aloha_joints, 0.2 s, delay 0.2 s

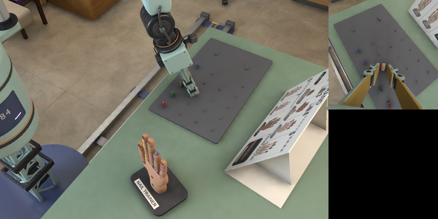R joints -41 52 127 -10 -17 2, 549 472 38, 20 24 -95, 75 -66 -1, 31. Torso joints 235. Base. Camera 972 -275 968, -37 51 -78, 84 55 -5
[-0.713, 0.906, 2.213, -0.171, -0.302, 0.039, 0.18, 0.235, 0.000, 0.000, 0.000]

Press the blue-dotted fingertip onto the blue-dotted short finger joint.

[-0.715, 0.909, 2.211, -0.168, -0.305, 0.037, 0.04, 0.235, 0.000, 0.000, 0.000]
